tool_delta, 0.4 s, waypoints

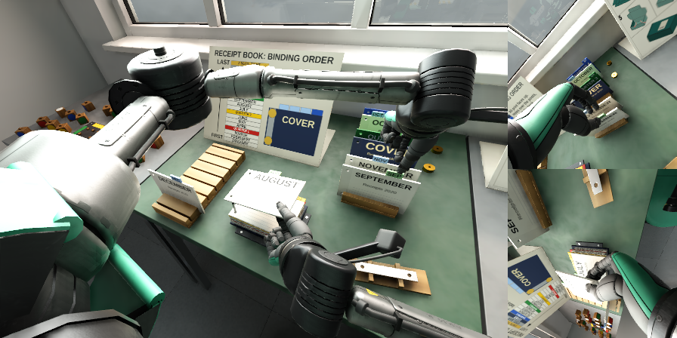R 10 379 268, -28 8 96, 10 99 -5, 0, tips 15 40 124, 23 54 125, 7 54 125, -10 42 56, -22 42 51. L 247 331 324, -2 100 2, -49 1 -87, 14, tips 15 -32 124, 24 -62 126, 6 -61 125, -10 -40 66, -21 -39 59. Base. Head 38 36. Camera 1240, -8 70 71, 99 12 0

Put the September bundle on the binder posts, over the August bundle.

R500516502505498498500t503522491i498489496m499490495r500500500l501500500 L498499526499501498500t500500500r500500500l500500499 B500500500
